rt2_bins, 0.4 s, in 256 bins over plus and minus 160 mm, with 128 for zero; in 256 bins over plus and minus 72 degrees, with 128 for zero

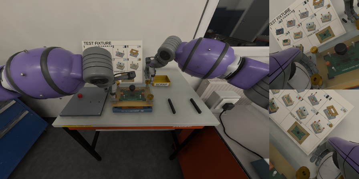R 646 -87 113, 0 0 -100, 97 26 0, 40, tips 15 16 125, 24 71 125, 6 71 125, -10 40 66. L 503 99 116, 0 0 -100, -97 -26 0, 26, tips 14 -27 124, 23 -68 125, 6 -68 125, -10 -40 66. Base. Head 0 40. Camera 199 -1 409, 76 0 -65, 0 -100 0

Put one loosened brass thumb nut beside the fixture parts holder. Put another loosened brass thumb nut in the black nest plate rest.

0 132 153 128 128 128 128 165 128 131 127 128 128 128 128 128 128 128 128 128 128 127 130 128 128 128 236 129 115 124 127 134 126 128 134 126 128 128 125 128 128 128 128 128
